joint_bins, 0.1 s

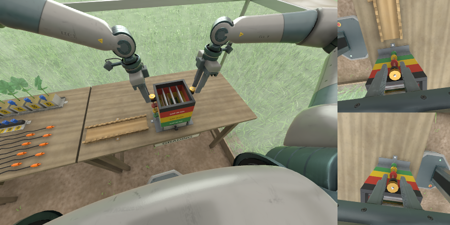R joints 111 57 -110 119 -78 75 -31, 521 -273 240, 1 14 -99, -100 0 -1, 35. L joints 118 16 -119 110 -69 55 -8, 521 -11 241, 0 -14 -99, 100 0 0, 35. Torso joints 764. Base. Camera 125 -20 658, 55 -14 -82, -25 -97 0

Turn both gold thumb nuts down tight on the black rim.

127 123 129 130 127 126 134 69 126 123 130 123 129 129 129 69 128 128 128 128
